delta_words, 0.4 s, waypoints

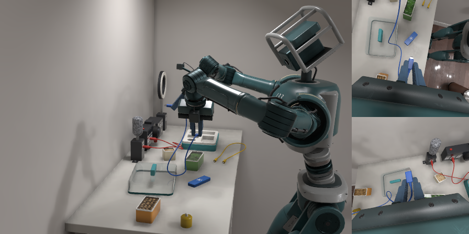R 4 390 1709, -61 79 4, 9 1 100, 15. L 80 416 1441, 8 90 42, 98 1 -20, 12. Base. Camera 666, 1 25 97, 100 -2 0

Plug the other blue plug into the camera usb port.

R right 5 down 1 away 38 ccw 1 close 15 L left 26 up 10 away 19 tipaway 2 ccw 26 close 12 B500500500
